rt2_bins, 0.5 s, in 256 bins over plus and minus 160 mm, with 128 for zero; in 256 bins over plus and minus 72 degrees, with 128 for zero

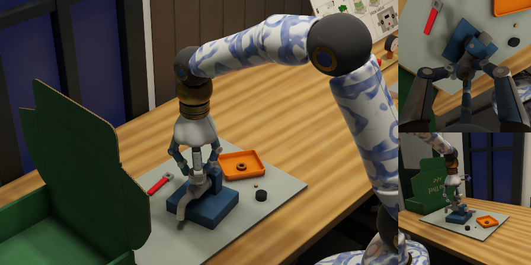R 504 -16 119, -1 0 -100, -100 -9 1, 31, tips 0 -22 146, 24 9 147, -16 16 146. Base. Camera -108 898 957, 46 -69 -56, -84 -55 -1

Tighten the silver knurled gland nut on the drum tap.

0 128 128 128 128 128 127 190 128 110 136 157 137 143 107 146 142 128 128 128
